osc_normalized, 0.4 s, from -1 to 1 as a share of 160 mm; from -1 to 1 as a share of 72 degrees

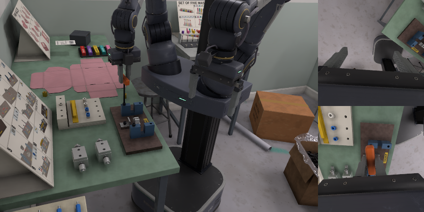R 372 -87 181, 0 0 -100, -94 35 0, 17. L 433 318 287, 0 0 -100, 0 -100 0, 110. Base. Camera 995 594 633, -67 -53 -52, -66 75 7

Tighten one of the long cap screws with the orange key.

[-0.002, -0.001, 0.050, 0.002, 0.001, 0.127, 0.99, 0.000, 0.000, 0.000, 0.000, 0.000, 0.000, -1.00, 0.000, 0.000, 0.000]
